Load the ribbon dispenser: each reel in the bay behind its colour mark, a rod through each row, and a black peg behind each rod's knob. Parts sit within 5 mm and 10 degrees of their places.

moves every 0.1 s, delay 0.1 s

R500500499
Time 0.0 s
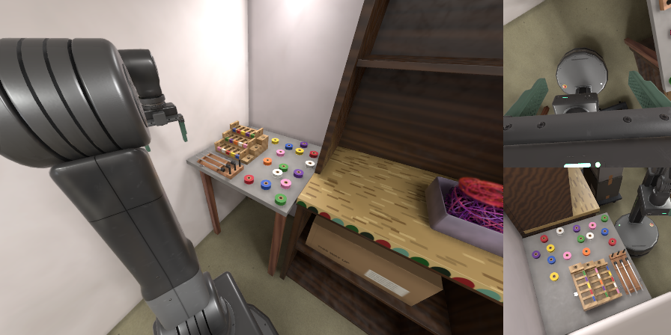C538 R425574376500600500583500556110e457513289

B503500498
B509502492
B519503485
R499500501 B528505477
B537506470
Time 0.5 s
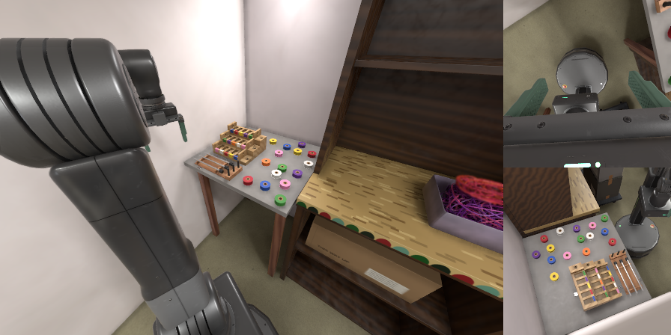C538 R425573376500600500583500556110e457513288

B545507464
B551507458
B557508453
B561508450
B565508447
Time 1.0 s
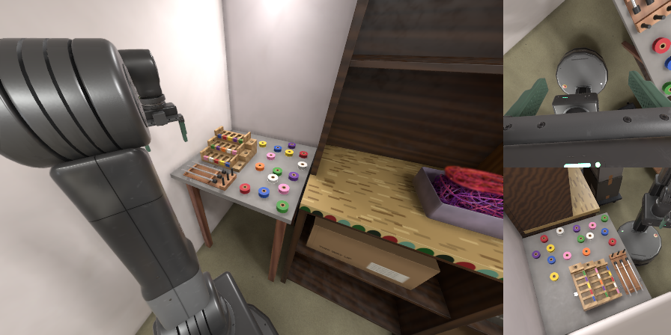C538 R425573376500600500583500556110e458513286

R500500500 B567509445
B567509445
B566509446
B565508447
B561508450
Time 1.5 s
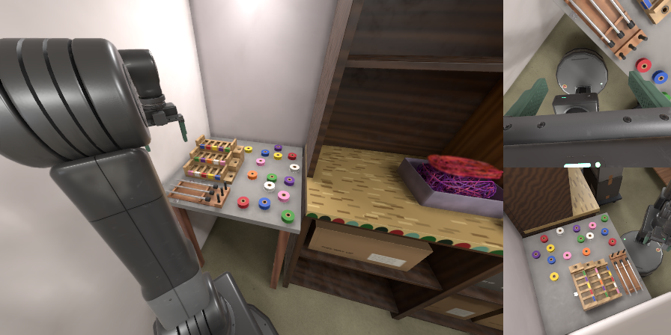C538 R425574376500600500583500556110e457513289

B556508454
B551507458
B544506464
B536505470
B527505477
